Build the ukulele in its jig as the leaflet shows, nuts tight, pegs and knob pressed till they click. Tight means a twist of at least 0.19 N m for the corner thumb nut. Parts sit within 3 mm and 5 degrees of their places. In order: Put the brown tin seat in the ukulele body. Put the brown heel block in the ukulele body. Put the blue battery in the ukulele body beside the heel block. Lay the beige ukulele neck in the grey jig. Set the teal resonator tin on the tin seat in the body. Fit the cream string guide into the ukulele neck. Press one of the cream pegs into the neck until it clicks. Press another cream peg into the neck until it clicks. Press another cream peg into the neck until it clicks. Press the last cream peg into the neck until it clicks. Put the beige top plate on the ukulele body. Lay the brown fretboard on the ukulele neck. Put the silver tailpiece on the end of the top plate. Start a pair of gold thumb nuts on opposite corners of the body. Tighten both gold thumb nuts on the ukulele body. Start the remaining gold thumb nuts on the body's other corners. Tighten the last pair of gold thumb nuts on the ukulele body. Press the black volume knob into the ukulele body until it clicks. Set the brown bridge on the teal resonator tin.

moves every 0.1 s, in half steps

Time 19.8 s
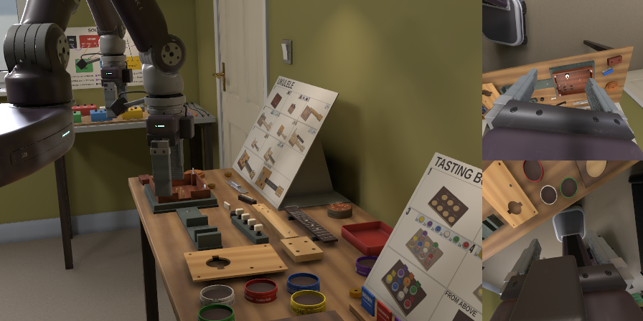C514 R468577515500600500491500400094e435462493 L414571673500600499510501599094e407468620

R500498497 L500498497500500500490
L517492490
R498500499 L545482479
L578484465
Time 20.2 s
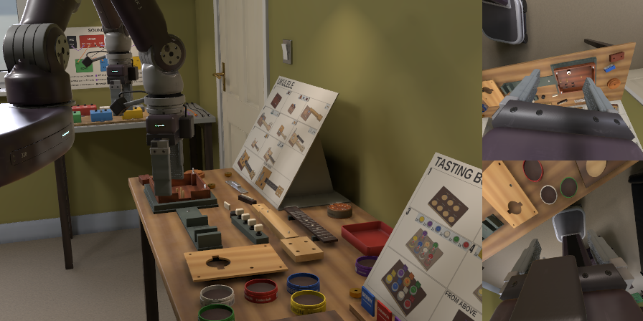C514 R468577515500600500491500400094e435462493 L420569671500600499510501599084e410466619

L603496454
L617508449
L618514450
L618522450500500497500
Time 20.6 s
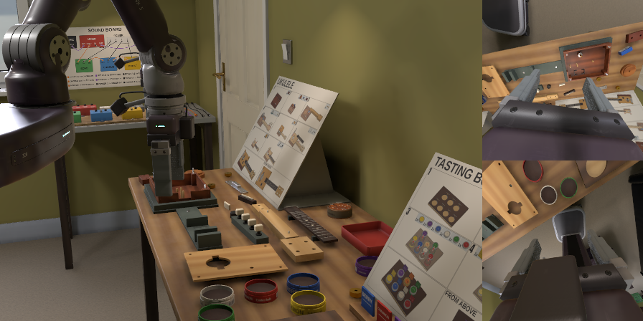C514 R468577515500600500491500400094e435462493 L445571661499600500510500599084e422465614

L616532451
L610544452
L608554455
L598570458
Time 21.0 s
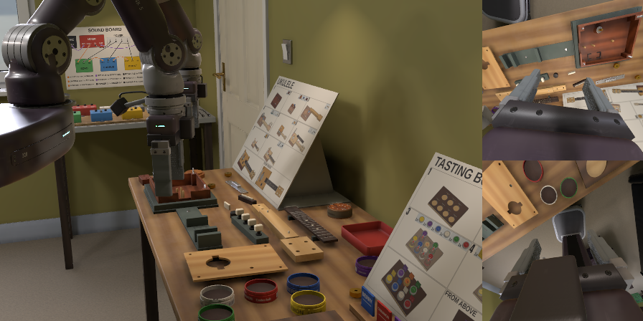C514 R468577515500600500491500400094e435462493 L469581651499600500510501599084e437472612

L587586462
L570600469
L554612477
R497498498 L533614485
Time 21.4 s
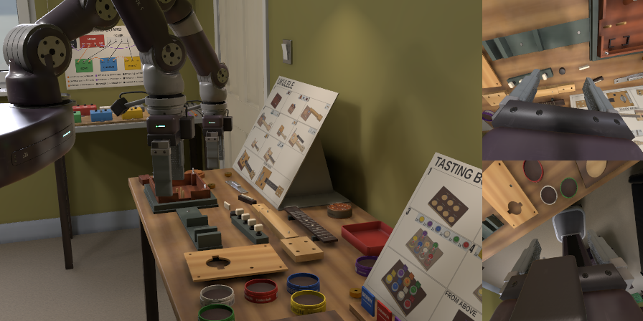C514 R468577515500600500491500400094e435462493 L483604645499600499510501599084e451490613

L518602493
L505570496
L500530497
hold
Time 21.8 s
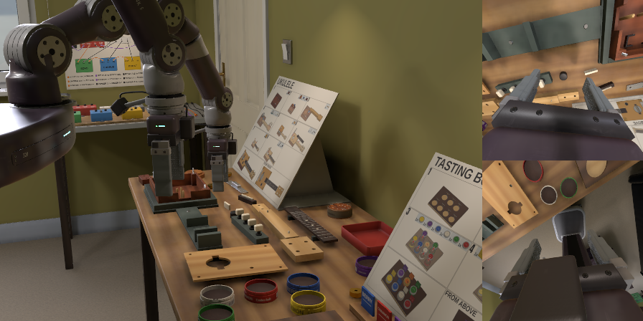C514 R468577515500600500491500400094e435462493 L484616644499600499510501599084e454502614

hold
L498498499
hold
hold
L497496498
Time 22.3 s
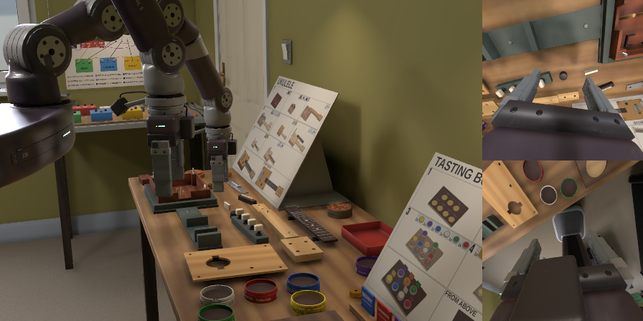C514 R468577515500600500491500400094e435462493 L484617644500600500510501599084e454502614

hold
hold
hold
hold
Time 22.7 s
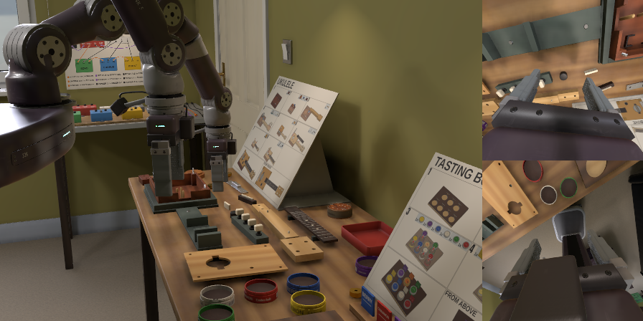C514 R468577515500600500491500400094e435462493 L484616644500600500510500599084e454502614

B503506504
B507515510
B511525517
B515534524
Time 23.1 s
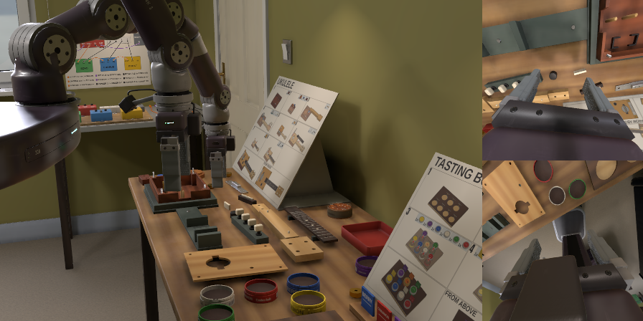C514 R472577524500600500494500400094e439462500 L483616654500600500506500600084e454502622

B519543530
B522550534
B524556538
B525559540
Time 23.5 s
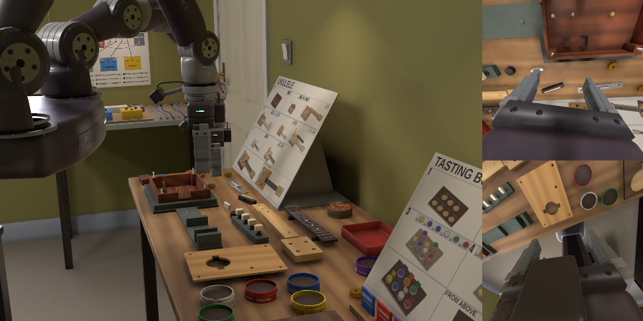C514 R482577556500600500505500400094e450462526 L479616686500600500496500600084e454502648

B526562542
B526562542
B525560541
B524557539
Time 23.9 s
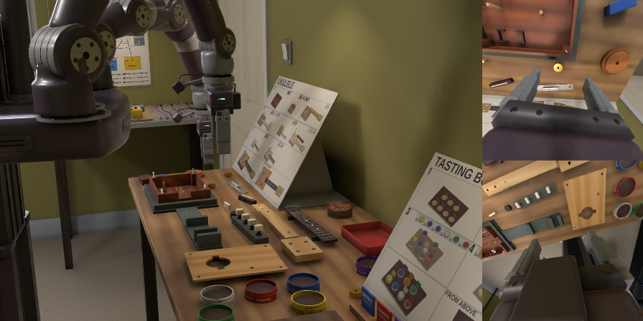C514 R488577594500600500517500401094e461462560 L470617723500600499484501599084e449502682

B522552535
B520545531
B516537526
B512527519
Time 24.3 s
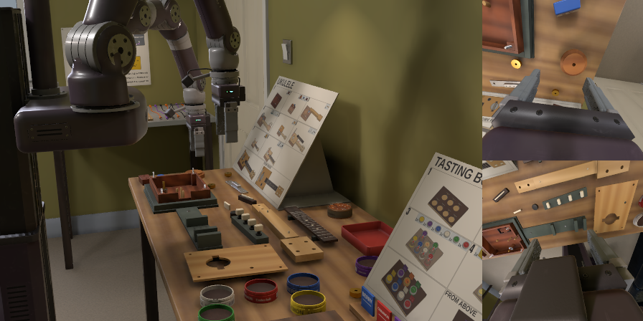C514 R490577620500600499526499403094e466461585 L461617747500600499475501597084e443502706

B508519512
B504508506
hold
hold
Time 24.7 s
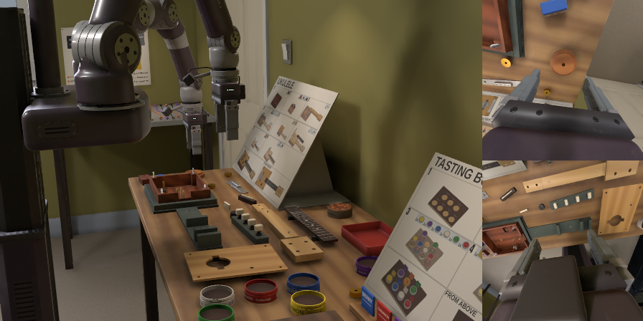C514 R490577624500600500527500404094e467461592 L459616751500600500474500596084e441502712

hold
hold
hold
hold
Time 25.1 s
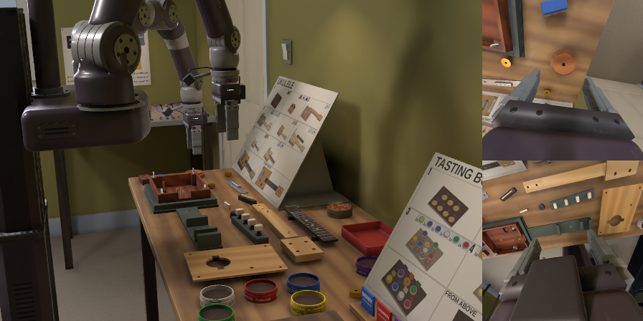C514 R490577625500600500527500404094e467462592 L459617751500600499474501596084e442502712

hold
hold
L494512498
L488532499
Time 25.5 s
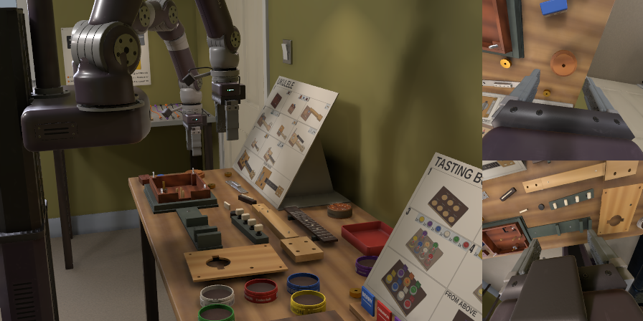C514 R490577624500600500527500404094e467462592 L458618751500600499474501596084e441503713

L491546498
L496548499
L498534499
L497518498
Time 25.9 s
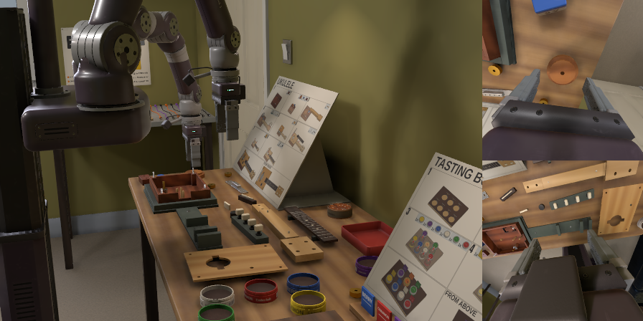C514 R490577625500600500527500404094e467462592 L457627751500600499474501596084e441512714

L498508496
hold
R498498499
hold
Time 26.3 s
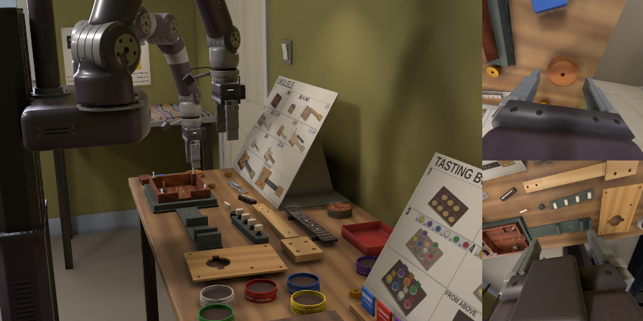C514 R490577624500600500527500404094e467462592 L457628751500600499474501596084e441513714

hold
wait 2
L500494497
hold
hold
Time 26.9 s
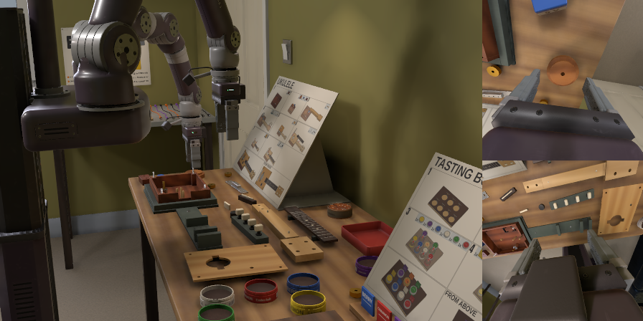C514 R490577624500600500527500404094e467462592 L457628751500600500474500596084e441512714

hold
L497520498
L498540499500500503500
L498542499
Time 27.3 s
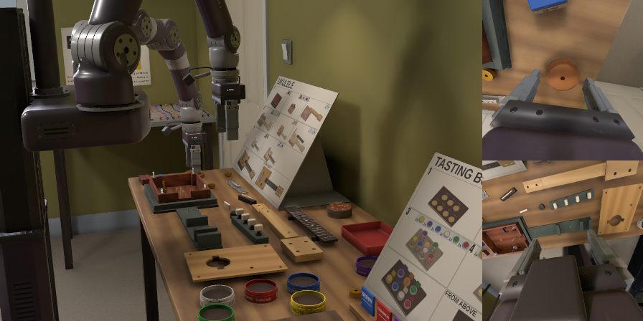C514 R490577624500600500527500404094e467462592 L457634751499600499474500596084e442517714

L498530499
L498518499
L498510499
hold
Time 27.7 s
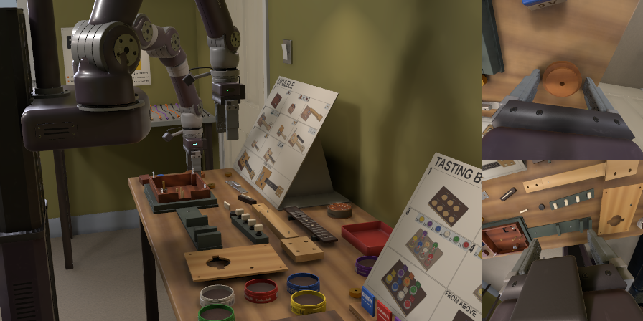C514 R490577624500600500527500404094e467462592 L457638751499600499474500596084e442523714

hold
hold
L500498497500500500460
L500498497500500500460
L500498497500500500460
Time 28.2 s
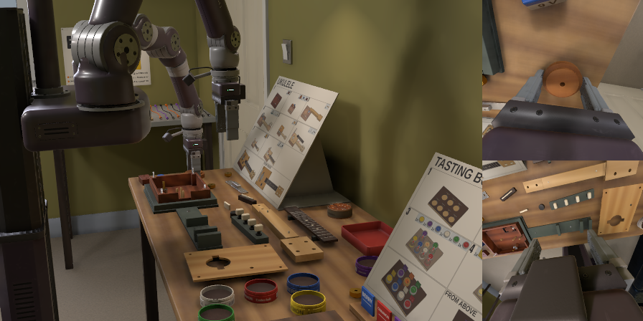C514 R490577625500600500527500404094e467462592 L457638751499600499474500596070e442523714

L498496499501500498490
L497482498501500498490
L498456496500500500490
L498428489
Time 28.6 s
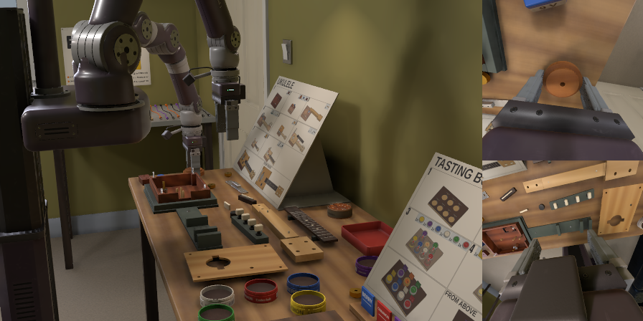C514 R490577625500600500527500404094e467462592 L457634751499600500474500596070e441518714

L495406474498500499500
L490410446
L485436412
L481466391
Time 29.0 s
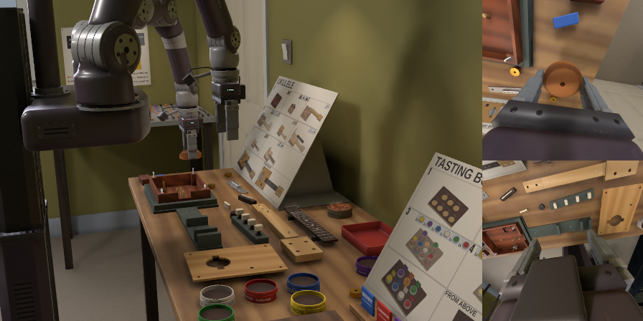C514 R490577624500600500527500404094e467462592 L456618741500600500474500596070e441497710

L479484383
L479494380
L482502380
L481514384
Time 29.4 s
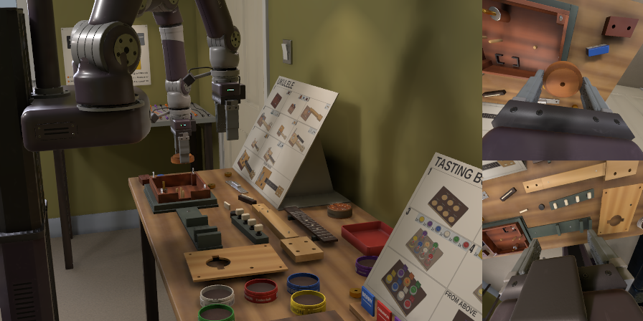C514 R490577625500600500527500404094e467462592 L452616716500600500474500596070e444489703

Re498500499 L481530391499500502500e532522491
L485544419
L494554458
L496550485
